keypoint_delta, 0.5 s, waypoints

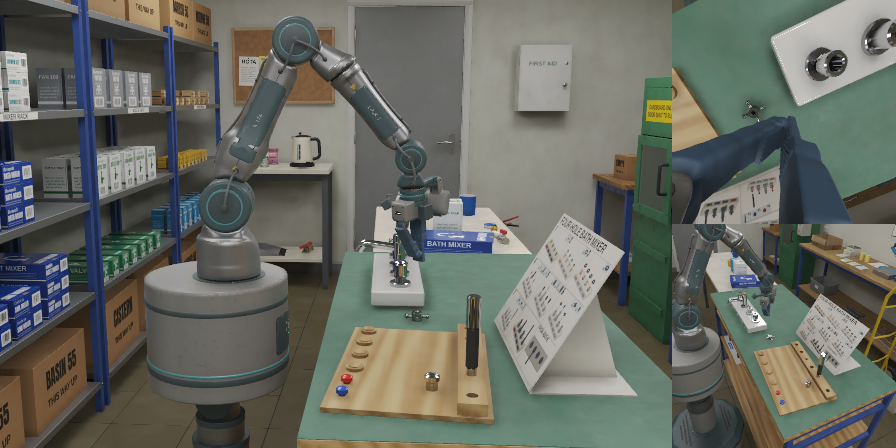R 198 384 1728, 9 99 8, 69 -12 71, 0. Base. Camera 528, 0 17 98, 100 0 0

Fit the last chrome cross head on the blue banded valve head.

R486497477514502460511494540 B500500500
